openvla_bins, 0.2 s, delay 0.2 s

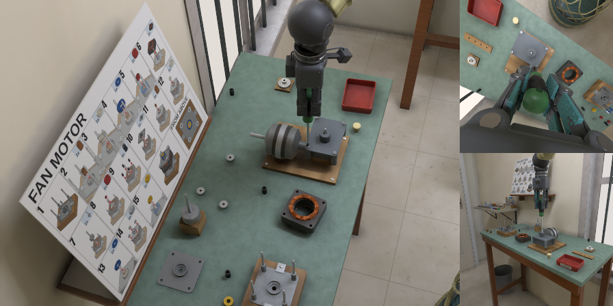R 174 -112 1347, 9 58 81, -10 81 -57, 31. Camera 1278, -9 -59 -80

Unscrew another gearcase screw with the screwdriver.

127 127 128 120 83 66 45
